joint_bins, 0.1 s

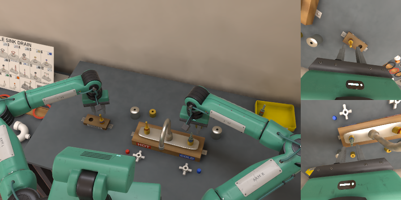R joints 113 58 -104 120 -78 88 -107, 491 -267 161, 1 0 -100, 23 97 0, 32. L joints 95 37 -92 100 -86 91 -104, 589 153 113, 0 0 -100, -22 97 1, 32. Torso joints 573. Base. Camera -222 -188 1260, 61 8 -79, 9 -100 -3

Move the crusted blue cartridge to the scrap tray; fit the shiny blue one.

128 128 128 128 128 128 128 73 128 128 128 128 128 128 128 74 128 128 128 128
